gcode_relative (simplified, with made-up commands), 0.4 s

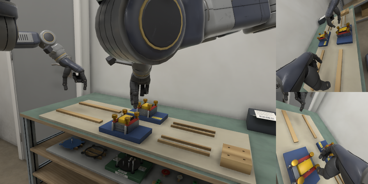R 432 -20 125, 0 -1 -100, 85 53 0, 26, tips 15 26 124, 23 67 125, 6 68 125, -10 40 66, -22 39 59. L 435 299 145, 0 -1 -100, -64 77 0, 46, tips 15 -5 125, 15 -88 126, 7 -43 74, -10 -40 66, -22 -39 60. Base. Camera -157 -336 329, 86 45 -23, 47 -88 4

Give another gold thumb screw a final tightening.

T1 G91 G1 X-0.5 Y-8.6 Z-6.9 A0.1 B0.0 C13.9 S25.8
T2 G91 G1 X0.0 Y0.0 Z0.0 A0.0 B0.0 C0.0 S45.3
